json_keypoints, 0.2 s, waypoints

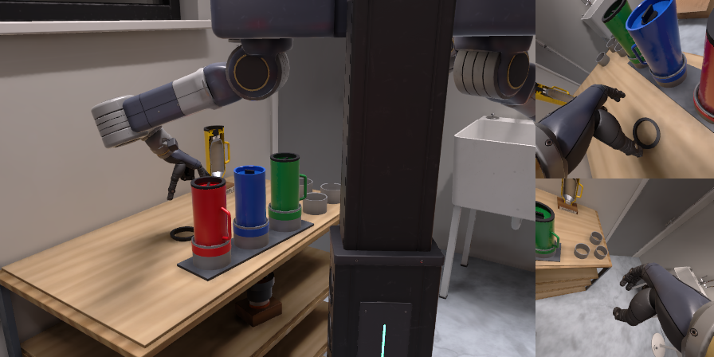R 476 -184 361, 0 0 -100, 96 28 0, 43, tips 15 17 124, 24 76 125, 6 76 125, -10 40 66, -22 39 59. L 456 445 150, -1 2 -100, -65 76 3, 96, tips 15 12 123, 24 -106 124, 6 -106 125, -10 -40 66, -22 -39 59. Base. Camera -827 140 615, 95 6 -31, 6 -100 -1
{"right": {"points": [475.5, -183.3, 480.8, 445.1, -192.4, 360.9, 506.0, -174.8, 360.8], "thumb": [15.0, 17.4, 124.2], "index": [24.2, 76.1, 125.5], "middle": [6.3, 75.5, 125.2], "ring": [-10.3, 40.3, 65.7], "little": [-21.8, 39.4, 59.4]}, "left": {"points": [457.6, 442.3, 269.9, 418.3, 489.4, 151.6, 493.4, 401.0, 148.3], "thumb": [15.0, 12.3, 122.8], "index": [23.9, -105.8, 124.3], "middle": [6.0, -105.8, 125.4], "ring": [-10.0, -40.5, 65.7], "little": [-21.6, -38.7, 59.4]}, "base": [0.0, 0.0, 0.000]}

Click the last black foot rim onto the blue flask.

{"right": {"points": [475.6, -183.4, 480.8, 445.0, -192.6, 360.8, 506.1, -175.0, 360.7], "thumb": [15.4, 17.9, 124.2], "index": [24.1, 76.2, 125.5], "middle": [6.3, 75.2, 125.1], "ring": [-10.4, 40.4, 65.3], "little": [-20.9, 38.9, 59.5]}, "left": {"points": [460.7, 460.0, 224.0, 419.3, 505.2, 105.6, 498.2, 420.3, 102.4], "thumb": [14.9, 11.9, 122.5], "index": [23.8, -105.8, 124.4], "middle": [6.0, -106.0, 125.3], "ring": [-10.0, -40.5, 65.2], "little": [-21.4, -38.6, 59.4]}, "base": [-0.1, 0.0, 0.000]}
